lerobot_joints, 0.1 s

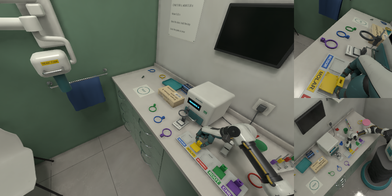R joints 2 45 105 73 -71 -14, 420 -317 51, -14 29 -95, 87 49 1, 9, tips 16 31 125, 16 65 126, 6 45 62, -10 43 56, -22 42 51. Torso joints 456. Base. Camera 76 -8 669, 77 -2 -64, -3 -100 0
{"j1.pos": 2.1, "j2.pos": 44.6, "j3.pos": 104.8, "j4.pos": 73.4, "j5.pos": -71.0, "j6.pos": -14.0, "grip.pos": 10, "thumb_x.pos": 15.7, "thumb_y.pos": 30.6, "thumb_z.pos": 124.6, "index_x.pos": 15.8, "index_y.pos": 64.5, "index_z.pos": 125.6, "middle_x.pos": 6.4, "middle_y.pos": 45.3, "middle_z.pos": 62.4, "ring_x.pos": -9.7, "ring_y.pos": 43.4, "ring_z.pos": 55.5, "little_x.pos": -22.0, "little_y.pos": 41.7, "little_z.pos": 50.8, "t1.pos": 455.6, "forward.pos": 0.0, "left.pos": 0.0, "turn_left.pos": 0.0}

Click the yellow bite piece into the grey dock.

{"j1.pos": 1.8, "j2.pos": 44.5, "j3.pos": 104.8, "j4.pos": 72.9, "j5.pos": -70.9, "j6.pos": -14.2, "grip.pos": 0, "thumb_x.pos": 17.1, "thumb_y.pos": 42.6, "thumb_z.pos": 121.5, "index_x.pos": 17.2, "index_y.pos": 53.3, "index_z.pos": 122.5, "middle_x.pos": 6.4, "middle_y.pos": 45.4, "middle_z.pos": 62.3, "ring_x.pos": -9.8, "ring_y.pos": 43.6, "ring_z.pos": 55.3, "little_x.pos": -21.5, "little_y.pos": 41.1, "little_z.pos": 51.0, "t1.pos": 455.6, "forward.pos": 0.0, "left.pos": 0.0, "turn_left.pos": 0.0}
